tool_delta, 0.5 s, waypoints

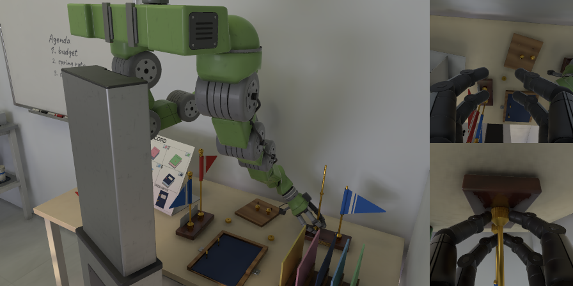R 406 765 1113, 68 68 -27, 37 0 93, 19, tips 18 -18 146, 18 16 145, -18 4 147, -18 -5 146. L 124 482 1343, 0 100 0, 88 0 -47, 34, tips 18 25 147, 18 -25 146, -18 -25 146, -18 25 146. Base. Camera 815, 1 36 93, 100 -2 0

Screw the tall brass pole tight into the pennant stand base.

R500500500500500500506t500496500i500503500m500505500r500495500 L499500500501500501501i500500501m500500501r500501501 B500500500
